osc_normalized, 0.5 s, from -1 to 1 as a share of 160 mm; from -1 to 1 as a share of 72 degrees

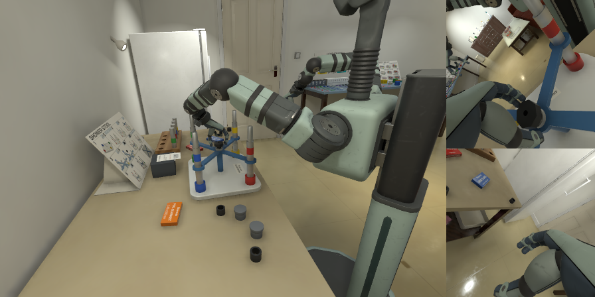R 476 -321 223, -1 0 -100, 97 -26 -1, 64, tips 12 0 105, 20 77 105, 5 77 106, -9 34 55. L 527 164 163, -1 0 -100, 46 89 0, 52, tips 12 -7 104, 20 -72 105, 5 -72 106, -8 -34 55. Base. Camera -149 755 521, 68 -62 -40, -69 -72 -5

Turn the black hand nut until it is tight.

[-0.001, 0.002, 0.001, 0.000, 0.000, 0.000, -0.61, 0.000, 0.000, 0.000, 0.000, 0.000, 0.000, 0.000, 0.000, 0.000, 0.000, 0.000, 0.000, -0.005, -0.005, 0.000, 0.004, 0.007, 0.756, -0.30, 0.000, 0.000, 0.000, 0.000, 0.000, 0.000, 0.000, 0.000, 0.000, 0.000, 0.000, 0.000, 0.000, 0.000, 0.000]
